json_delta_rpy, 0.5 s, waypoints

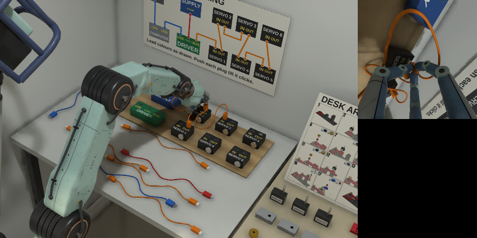R 678 3 80, 71 3 -70, 70 1 71, 14, tips 0 -20 143, 13 -5 143, -10 -3 143. Base. Camera -564 -673 1152, 66 40 -64, 56 -83 5

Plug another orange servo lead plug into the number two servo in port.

{"arm": {"position": {"x": 0.3, "y": 0.9, "z": -9.8}, "rotation": {"roll": 0.5, "pitch": -0.2, "yaw": 0.0}, "grip": 0.21, "thumb": {"thumb_x": 0.0, "thumb_y": 0.5, "thumb_z": 0.2}, "index": {"index_x": -35.8, "index_y": -4.6, "index_z": -26.3}, "middle": {"middle_x": 33.0, "middle_y": -6.6, "middle_z": -25.1}}}
